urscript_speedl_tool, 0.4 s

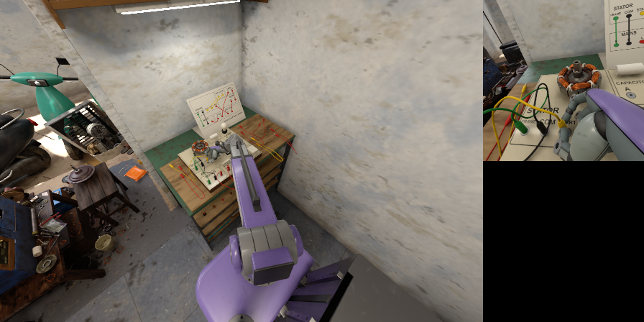R -204 748 635, -52 69 -50, -53 20 83, 0, tips 17 40 103, 22 60 104, 7 33 70, -8 29 64, -17 31 56. Base. Head -42 50. Camera 1673, 0 76 65, 100 0 0

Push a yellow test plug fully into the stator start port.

speedl(in_tool([-0.001, 0.002, 0.003, 0.00, 0.00, 0.00]), a=5)
rq_move(255)
set_thumb([0.000, 0.000, 0.000])
set_index([0.000, 0.000, 0.000])
set_middle([0.000, 0.000, 0.000])
set_ring([0.000, 0.000, 0.000])
set_little([0.000, 0.000, 0.000])
set_base([0.000, 0.000, 0.000])
set_head([0.00, 0.00])
